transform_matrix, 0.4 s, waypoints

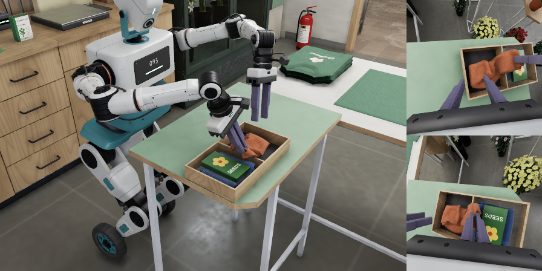R 626 -153 93, 22 36 -91, -1 -93 -37, 6. L 592 31 105, 15 -27 -95, -7 -96 26, 57. Base. Camera 1084 -1029 777, -48 69 -55, 83 56 -1
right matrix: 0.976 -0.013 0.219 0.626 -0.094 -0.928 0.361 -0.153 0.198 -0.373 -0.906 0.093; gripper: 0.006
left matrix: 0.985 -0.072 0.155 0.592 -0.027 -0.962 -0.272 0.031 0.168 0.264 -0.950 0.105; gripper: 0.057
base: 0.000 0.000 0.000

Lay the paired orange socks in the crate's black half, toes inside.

right matrix: 0.976 -0.015 0.219 0.626 -0.095 -0.928 0.361 -0.153 0.198 -0.373 -0.907 0.093; gripper: 0.005
left matrix: 0.993 -0.060 0.102 0.570 -0.052 -0.995 -0.083 0.137 0.107 0.077 -0.991 0.129; gripper: 0.073
